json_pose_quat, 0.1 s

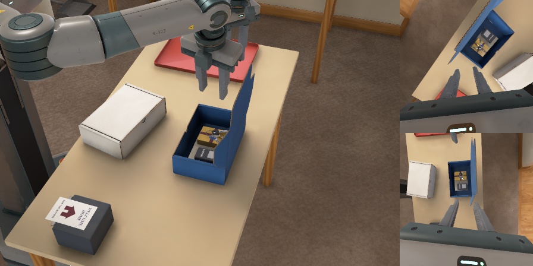R 721 -150 373, -3 23 -97, 98 -21 -7, 44. L 702 129 271, 0 -2 -100, -69 -72 2, 39. Base. Camera 967 -1016 1106, -22 68 -70, 95 30 -1
{"right": {"position": [0.721, -0.150, 0.373], "rotation": [0.097, -0.774, -0.623, -0.062], "gripper": 0.044}, "left": {"position": [0.702, 0.129, 0.271], "rotation": [0.010, 0.928, -0.372, 0.003], "gripper": 0.039}, "base": [0.000, 0.000, 0.000]}

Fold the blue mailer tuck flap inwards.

{"right": {"position": [0.754, -0.102, 0.339], "rotation": [0.102, -0.729, -0.673, -0.072]}, "left": {"position": [0.724, 0.149, 0.256], "rotation": [0.038, 0.857, -0.514, 0.022], "gripper": 0.038}}
